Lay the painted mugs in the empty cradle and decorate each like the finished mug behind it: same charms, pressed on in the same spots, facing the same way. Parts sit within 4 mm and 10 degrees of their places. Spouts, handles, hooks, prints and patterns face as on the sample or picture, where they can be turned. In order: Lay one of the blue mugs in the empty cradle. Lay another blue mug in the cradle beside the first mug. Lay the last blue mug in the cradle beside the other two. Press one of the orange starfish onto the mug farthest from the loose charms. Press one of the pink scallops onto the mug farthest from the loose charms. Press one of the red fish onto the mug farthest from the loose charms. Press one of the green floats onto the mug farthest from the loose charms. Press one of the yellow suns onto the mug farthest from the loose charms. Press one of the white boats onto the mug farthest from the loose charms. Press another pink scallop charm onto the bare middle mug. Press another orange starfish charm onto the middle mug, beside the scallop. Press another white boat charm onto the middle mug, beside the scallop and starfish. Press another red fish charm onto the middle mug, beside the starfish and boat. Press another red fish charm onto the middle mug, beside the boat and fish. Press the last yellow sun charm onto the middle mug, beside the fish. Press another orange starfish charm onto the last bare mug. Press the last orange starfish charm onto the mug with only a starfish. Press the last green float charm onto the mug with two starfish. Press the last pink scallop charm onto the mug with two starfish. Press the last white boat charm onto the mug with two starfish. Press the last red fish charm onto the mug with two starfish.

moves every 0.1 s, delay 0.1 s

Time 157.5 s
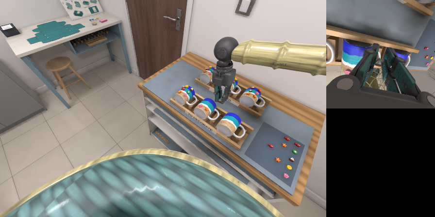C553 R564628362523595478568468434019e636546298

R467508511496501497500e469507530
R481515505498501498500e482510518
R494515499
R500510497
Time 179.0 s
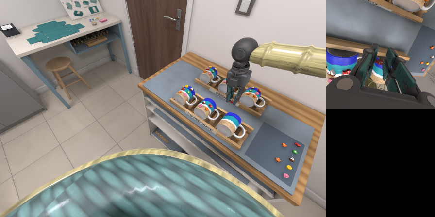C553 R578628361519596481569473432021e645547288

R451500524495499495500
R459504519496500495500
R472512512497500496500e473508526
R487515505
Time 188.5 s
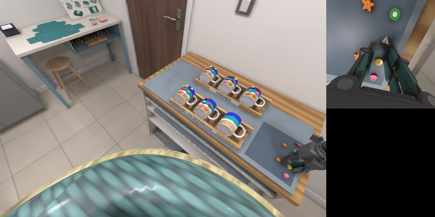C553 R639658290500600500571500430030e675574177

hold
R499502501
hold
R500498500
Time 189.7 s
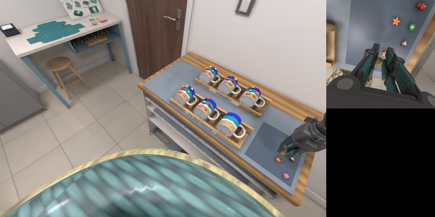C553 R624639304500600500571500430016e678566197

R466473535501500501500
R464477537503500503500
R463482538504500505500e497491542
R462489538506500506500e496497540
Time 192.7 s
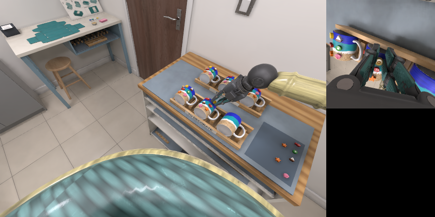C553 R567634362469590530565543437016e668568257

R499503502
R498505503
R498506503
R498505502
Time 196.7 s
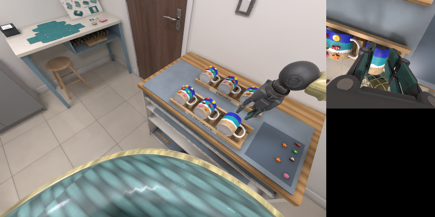C553 R595627334489599511570515431032e675557232

R538505460492500493500e506500463
R538510461493500494500e506506461
R537516462495500495500
R535523464496500496500
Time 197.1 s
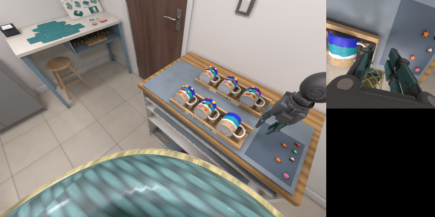C553 R611631317498600502571503430032e677560214

R533527465
R531530467
R530531469
R525530473499500499500
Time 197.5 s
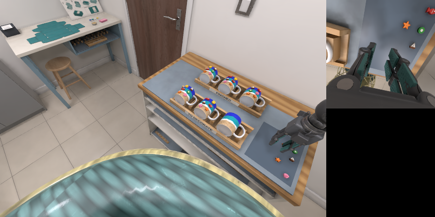C553 R625644303499600501571501430032e677567195

R519527479
R511520489
R504514496
R500507499
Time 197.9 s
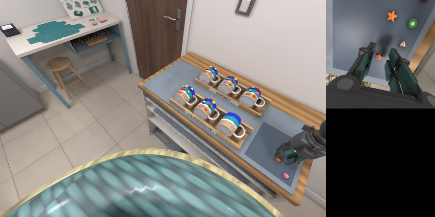C553 R631653297500600500571500430032e677570188

hold
hold
hold
R500500501
hold
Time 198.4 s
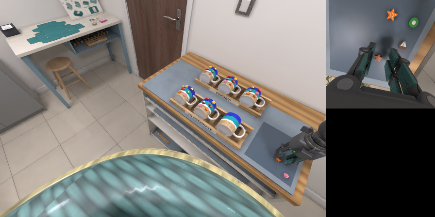C553 R631654297500600500571500430032e677571188

hold
R499500501
Re500505501
hold
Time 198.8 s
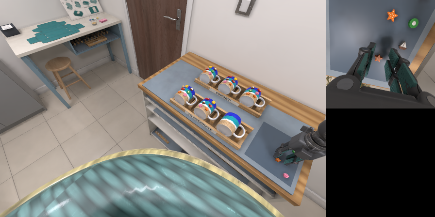C553 R631654297500600500571500430032e677571188

hold
R500499500
R500502501
R499507501
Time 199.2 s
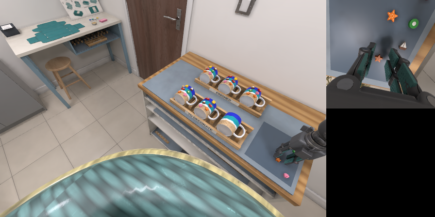C553 R631654298500600500571500430032e677571188

R499510501
R499511501
R499508501
hold
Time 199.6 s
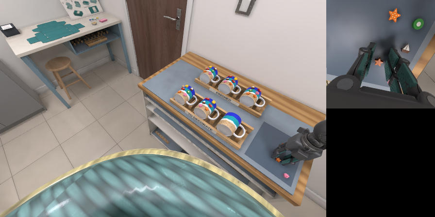C553 R631658298500600500571500430032e677572190

hold
R500502500501500500468
hold
hold
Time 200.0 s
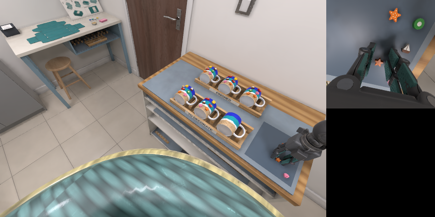C553 R631658298500600500571500430021e677572190

hold
R500500501
R500496501
R498489502
R492479505
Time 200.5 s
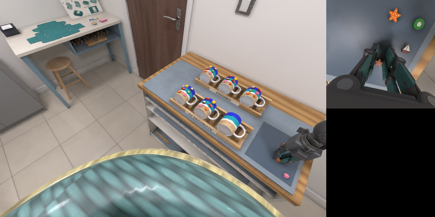C553 R631657298500600500571500430019e677572189

R484471510
R474467516
R467466521
R464466523499500500500e500482543
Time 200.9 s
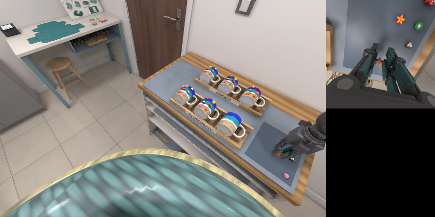C553 R622644303500600500571500430019e678565199

R463467524498500499500e499482547
R461471525498500498500
R459477527496500497500
R456484528494500495500
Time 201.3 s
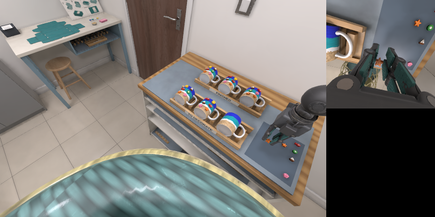C553 R606631313503600498571496430019e676556222

R455490529492500493500e480481580
R456495528492500491500e476490580
R458499527492500491500e471493577
R458501527491500491500e465489575
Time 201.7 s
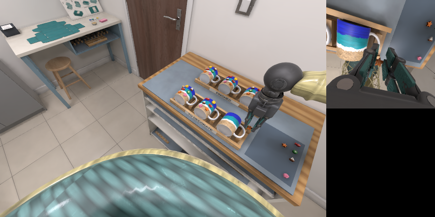C553 R588627325514598486570480431019e666550256

R458501527491500491500e459489573
R467507520493500492500
R480514511495500495500
R493515503497500498500
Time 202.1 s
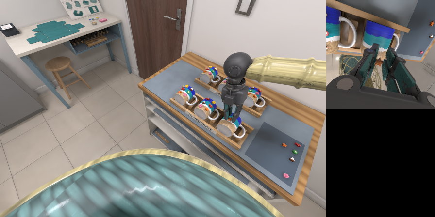C553 R572630335526593475566463435019e652548280

R500511499
R501506499
R500502499
hold
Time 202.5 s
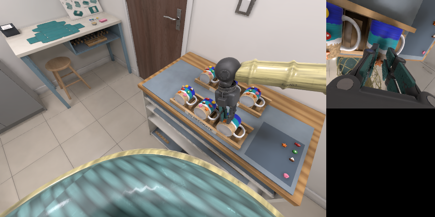C553 R571634335527592473566462435019e651549282

hold
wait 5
R500499499
hold
hold
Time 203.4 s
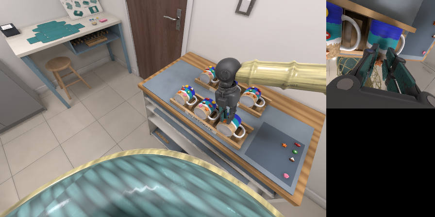C553 R571634335527592473566462435019e651549282

hold
R500503500500499500500
R501505500500498500500
R502505499
R501504499500499500500
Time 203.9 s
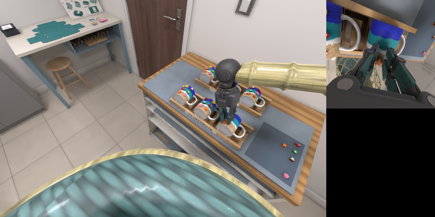C553 R572635335528592473567462436019e651550282

R500503499
hold
hold
R500500500
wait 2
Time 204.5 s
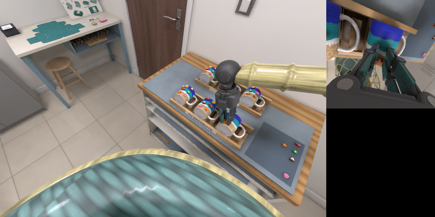C553 R572636335528592473567462437019e651550282

hold
R500500500500500500510
R500500500500500500505
hold
hold
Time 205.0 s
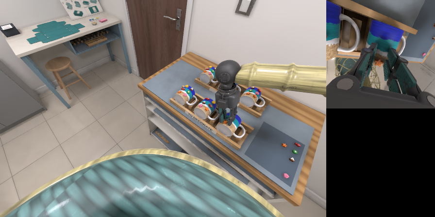C553 R572636335528592473567462437024e651550282

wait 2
R498495501
R497491502
R497492503
R498496502
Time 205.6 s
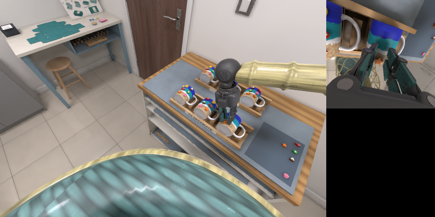C553 R571634335528592474567462437024e650548282

hold
hold
R500499500500500500476
hold
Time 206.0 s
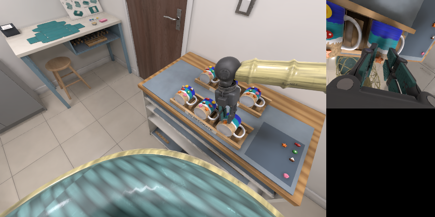C553 R571633336528592474567462437024e650548282

R500500500
hold
R500502499
R501505498
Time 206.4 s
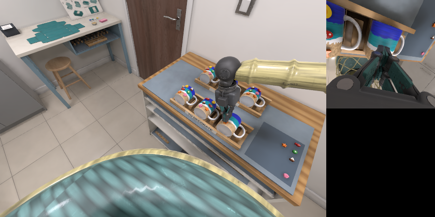C553 R571633336528592474567462437000e650548282

R502507498
R502507498
R502506499
hold
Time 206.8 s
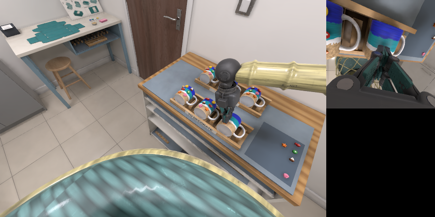C553 R572635335527592473567462437000e651549282

hold
R499498501
R498489502501500500526
R505480502502500502500
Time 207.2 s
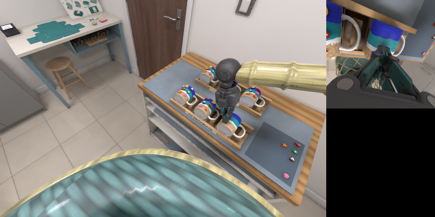C553 R571634335527592473567462437000e650548282

R516477499504500504500
R534486492507501506500e530504454
R548496487508501508500
R554500484509501509500
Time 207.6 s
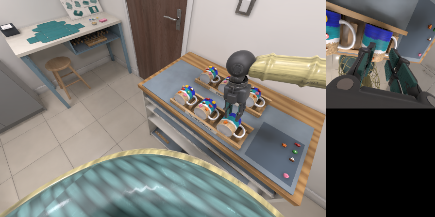C553 R582627334521596480569471434032e662548263

R553500484509500509500
R552502485509500508500
R551505485508501508500e522522430
R552510485507501507500e517524434
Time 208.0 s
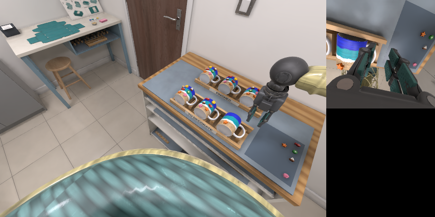C553 R605627327507599493571490431032e674556232

R551516485505500505500e511520443
R548522486503500502500e507519454
R545527486502500501500
R545530487
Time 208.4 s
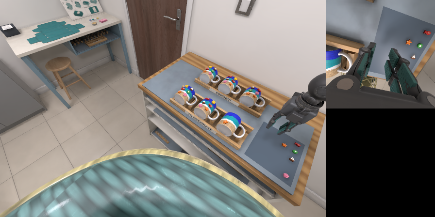C553 R626635321500600500571500430032e678564210

R543531487
R537530489
R529526492
R517520495
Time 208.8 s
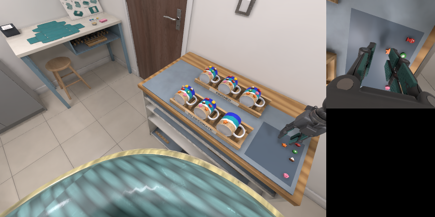C553 R644648316499600500571501430032e678570201

R506514498
R501507500
hold
hold
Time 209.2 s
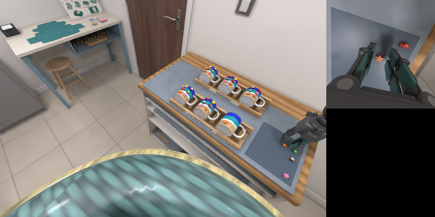C553 R647654315500600500571500430032e678571200

hold
hold
hold
R499499501
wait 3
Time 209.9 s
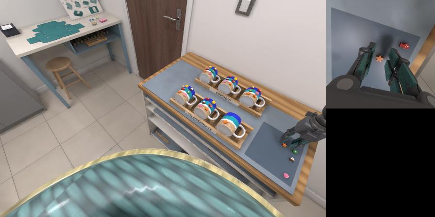C553 R647654315500600500571500430032e678571201

R499504500
R500509500
R500512500e500507502
R500511500500501500468
R500507500
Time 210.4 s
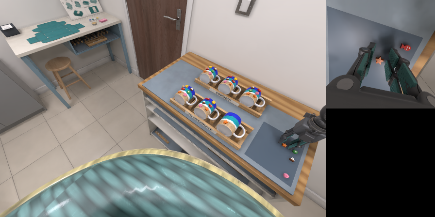C553 R647657315500600500571500430032e678572201

R500502500500500500500
hold
R499501500
R499496500
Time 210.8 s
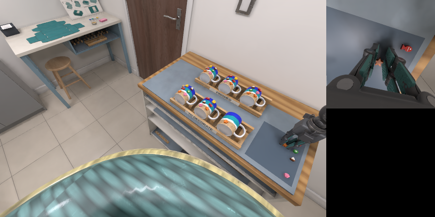C553 R647657315500600500571500430019e678572201

R497489501
R489479502
R478472503
R466468505
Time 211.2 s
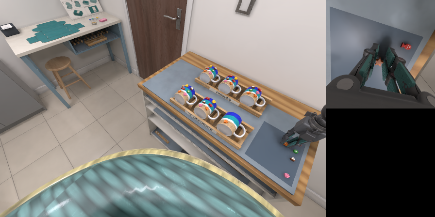C553 R644651315500600500571500429019e678569202

R458467507e500489518
R454467507
R454469507500500501500
R452472507503500503500
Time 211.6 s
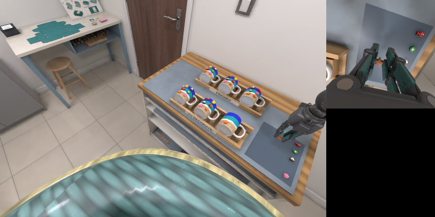C553 R626638318500600500571500430019e678564210

R449476508505500506500
R447483508509499510500e499500509
R445489509512499513500e501510503
R445495509515500517500e502515495
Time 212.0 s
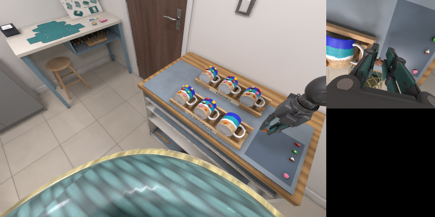C553 R605629321491599510571513431019e678563215

R447500510517500518500
R458508510514499514500
R471515509509499509500
R484515507504500505500
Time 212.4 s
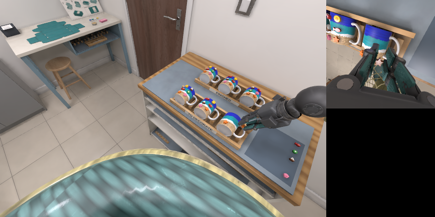C553 R584630325471591529566541437019e678569216

R493511504
R498506502
hold
hold
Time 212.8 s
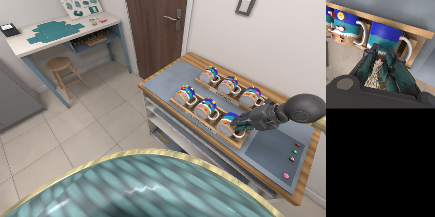C553 R581634327468590531564544437019e678570217

hold
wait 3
R499502502
R498503503
R498504503501499500500
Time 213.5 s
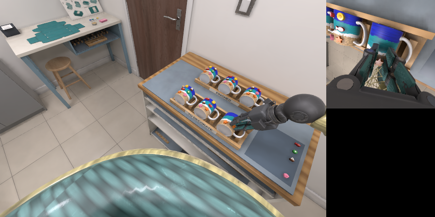C553 R581635327468590531564544437019e678570218

R498504502
R499502501500500500500
hold
hold
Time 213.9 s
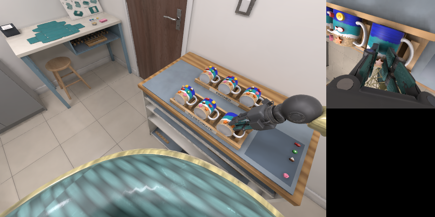C553 R581636328468590531564545438019e678571219

R499501500500500500510
R499501500500500500505
hold
hold
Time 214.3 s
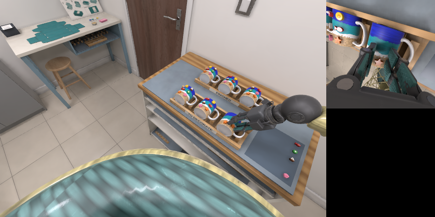C553 R581636328468590531564544438024e678571219

hold
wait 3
R501494499
R503490497
R502491497
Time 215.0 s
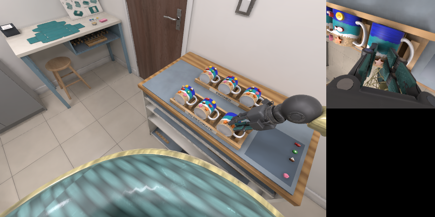C553 R581635327468590531564545438024e678570217

R500495499500500500476
R499498501497500497500e499500510
R499500502495500495500
R498503503
